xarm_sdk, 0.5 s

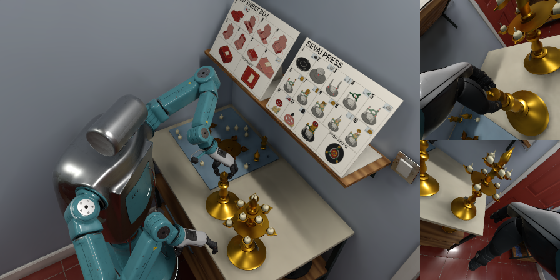R 462 -194 248, 0 0 -100, 90 43 0, 96, tips 15 -12 123, 21 106 124, 4 106 125. L 449 170 223, 0 0 -100, -99 -16 0, 30, tips 15 -23 125, 24 -68 126, 6 -68 126. Base. Camera 697 -719 1347, -23 67 -71, 95 32 -1
right.set_servo_cartesian([461.7, -194.4, 247.9, -179.8, 0.1, 115.5])
right.set_gripper_position(850)
right.move_thumb(15.0, -12.0, 123.1)
right.move_index(21.2, 105.6, 124.2)
right.move_middle(4.1, 106.3, 125.3)
left.set_servo_cartesian([449.4, 169.9, 222.9, -179.8, -0.1, -80.8])
left.set_gripper_position(265)
left.move_thumb(15.2, -23.2, 124.6)
left.move_index(23.8, -68.1, 126.0)
left.move_middle(6.1, -68.1, 125.7)
base.move(0.0, 0.0, 0.0)

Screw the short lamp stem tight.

right.set_servo_cartesian([461.5, -194.2, 248.0, -179.8, 0.1, 115.5])
left.set_servo_cartesian([448.8, 169.8, 222.2, -180.1, -0.3, -131.5])
left.set_gripper_position(94)
left.move_thumb(17.6, -53.4, 115.1)
left.move_index(21.9, -53.3, 121.7)
left.move_middle(5.3, -56.4, 121.0)
